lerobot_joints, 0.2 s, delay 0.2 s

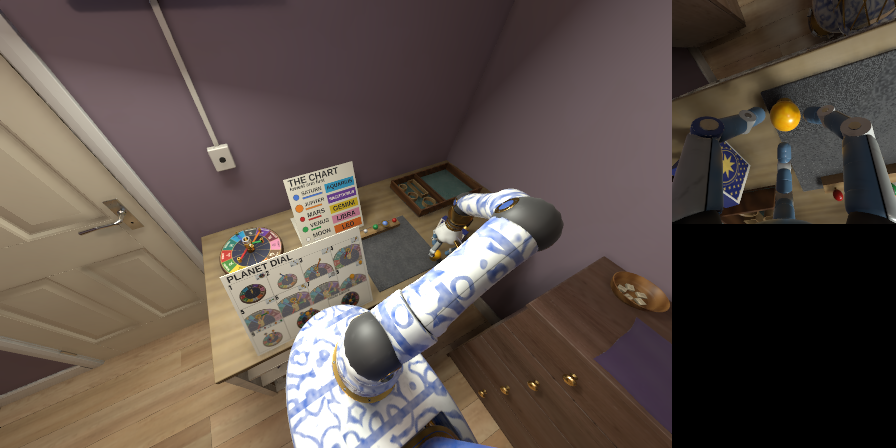R joints 94 55 35 89 -39 48 -80, 238 -490 70, 0 0 -100, 80 60 0, 50, tips 0 -33 146, 29 17 147, -29 17 147. Torso joints 588. Base. Camera 7 112 809, 56 -33 -76, -50 -87 0
{"j1.pos": 93.6, "j2.pos": 55.4, "j3.pos": 35.2, "j4.pos": 89.2, "j5.pos": -39.3, "j6.pos": 48.2, "j7.pos": -80.0, "grip.pos": 35, "thumb_x.pos": 0.0, "thumb_y.pos": -32.9, "thumb_z.pos": 146.2, "index_x.pos": 28.9, "index_y.pos": 17.0, "index_z.pos": 146.8, "middle_x.pos": -28.5, "middle_y.pos": 16.8, "middle_z.pos": 146.5, "t1.pos": 587.8, "forward.pos": 0.0, "left.pos": 0.0, "turn_left.pos": 0.0}

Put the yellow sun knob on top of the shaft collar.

{"j1.pos": 92.7, "j2.pos": 57.5, "j3.pos": 33.6, "j4.pos": 89.2, "j5.pos": -40.5, "j6.pos": 45.7, "j7.pos": -79.2, "grip.pos": 36, "thumb_x.pos": 0.0, "thumb_y.pos": -32.2, "thumb_z.pos": 146.2, "index_x.pos": 28.9, "index_y.pos": 17.1, "index_z.pos": 146.8, "middle_x.pos": -28.6, "middle_y.pos": 16.9, "middle_z.pos": 146.5, "t1.pos": 587.8, "forward.pos": 0.1, "left.pos": 0.1, "turn_left.pos": 0.0}
